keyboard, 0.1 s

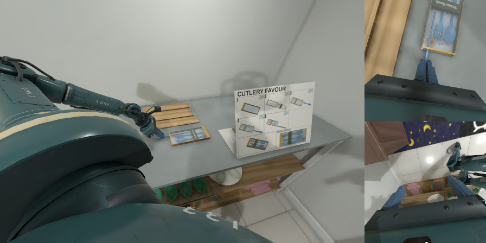R 521 321 -244, -5 98 17, -96 -1 -27, 107. L -108 468 444, 50 86 13, 25 0 -97, 5. Base. Head 45 40. Camera 487, 0 64 77, 100 0 0

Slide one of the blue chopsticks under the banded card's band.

L> d1 x4
